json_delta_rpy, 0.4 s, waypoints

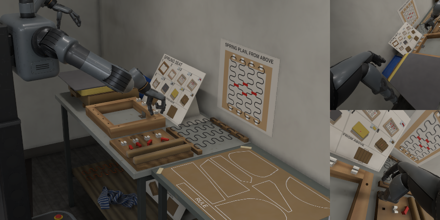R 575 -212 81, 2 -3 -100, 92 -39 3, 20, tips 16 21 124, 26 71 125, 6 44 71, -13 40 64. L 431 488 393, 16 -7 -98, -86 49 -18, 96, tips 17 13 122, 29 -106 123, 6 -107 125, -18 -107 121. Base. Camera -581 -1996 960, 52 77 -38, 83 -56 1

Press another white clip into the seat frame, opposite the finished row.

{"right": {"position": {"x": -56.1, "y": -100.7, "z": -14.2}, "rotation": {"roll": 1.5, "pitch": 0.8, "yaw": 2.6}, "grip": 0.22, "thumb": {"thumb_x": 0.6, "thumb_y": -0.7, "thumb_z": -0.1}, "index": {"index_x": -0.1, "index_y": 1.0, "index_z": -0.1}, "middle": {"middle_x": 0.0, "middle_y": -0.2, "middle_z": 3.3}, "ring": {"ring_x": 0.0, "ring_y": -0.3, "ring_z": 2.6}}, "left": {"position": {"x": -0.3, "y": 0.9, "z": -0.6}, "thumb": {"thumb_x": 0.0, "thumb_y": -0.1, "thumb_z": 0.0}}}
